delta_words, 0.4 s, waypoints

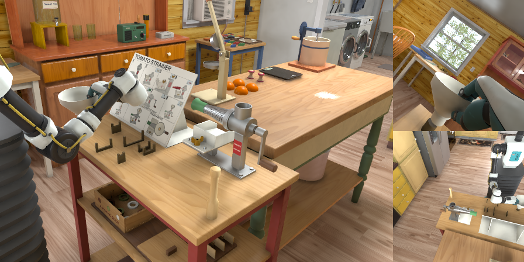R -377 494 1233, -54 77 34, -65 -64 41, 0, tips 14 39 124, 25 50 125, 4 53 125, -10 41 57, -22 41 51. Base. Camera 620, 2 43 90, 100 -4 0

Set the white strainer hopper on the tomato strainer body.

R up 3 tipleft 1t507528486i496490495m501488493r500502498l500500500 B500500500
